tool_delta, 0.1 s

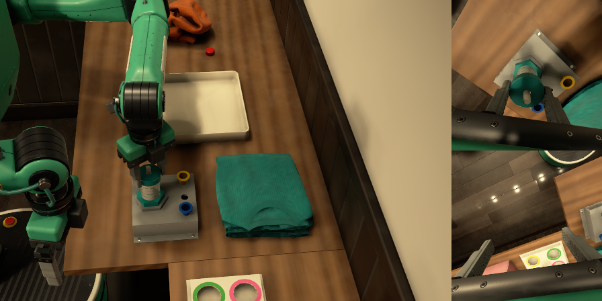R -236 810 559, 0 100 0, 11 0 99, 110. L -133 947 842, 0 100 0, 79 0 62, 51. Base. Camera 1077, 2 72 70, 100 -3 0

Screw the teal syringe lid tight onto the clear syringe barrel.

R500500500 L499500504500500499515 B500500500
